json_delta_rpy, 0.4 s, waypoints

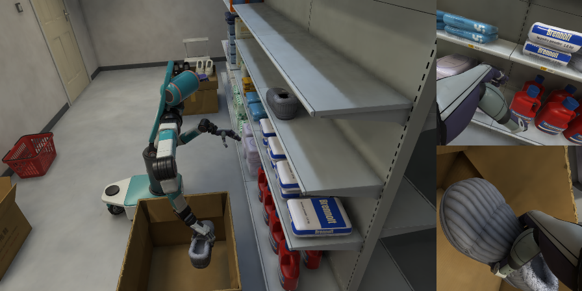R 286 -563 293, -8 -33 -94, 99 -12 -4, 88, tips 18 -5 122, 20 99 120, 4 97 123, -12 97 119, -28 96 101. L 516 10 539, 45 -66 -60, -85 -52 -6, 93, tips 15 10 122, 21 -103 119, 4 -105 123, -13 -106 119, -28 -102 98. Camera 383 -1526 1559, 2 83 -56, 100 -6 -6

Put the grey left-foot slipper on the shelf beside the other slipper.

{"right": {"position": {"x": 2.6, "y": -1.9, "z": 11.4}, "rotation": {"roll": -0.9, "pitch": -0.1, "yaw": 0.0}, "grip": 0.78, "thumb": {"thumb_x": -1.5, "thumb_y": 22.7, "thumb_z": 0.9}, "index": {"index_x": 0.4, "index_y": -8.8, "index_z": 2.5}, "middle": {"middle_x": 0.0, "middle_y": -3.1, "middle_z": 0.2}, "ring": {"ring_x": 0.2, "ring_y": -1.2, "ring_z": 0.1}, "little": {"little_x": -0.7, "little_y": -0.2, "little_z": -0.2}}, "left": {"position": {"x": 0.6, "y": -0.6, "z": -0.5}, "rotation": {"roll": 0.0, "pitch": 0.0, "yaw": -0.1}}}
